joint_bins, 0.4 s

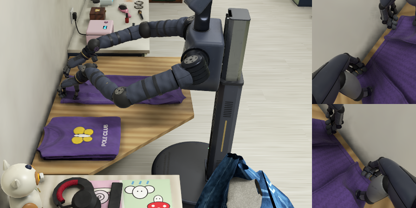R joints 69 31 -78 65 59 -41 13, 730 -164 742, 16 -2 -99, 89 44 13, 39, tips 15 20 125, 21 74 125, 4 74 125, -12 75 122, -27 76 109. L joints 66 13 -75 68 31 -58 46, 702 21 741, 14 5 -99, -96 24 -13, 40, tips 14 -19 124, 21 -74 126, 4 -74 125, -12 -75 121, -27 -76 110. Torso joints 558. Base. Camera 123 1641 1859, 6 -82 -57, -100 -9 2

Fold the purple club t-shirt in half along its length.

133 120 129 112 149 113 111 116 128 128 128 128 128 128 128 128 128 128 128 128 128 128 128 131 122 132 114 149 123 112 116 129 129 129 128 128 128 128 128 128 128 128 128 128 128 128 128 128 128 128
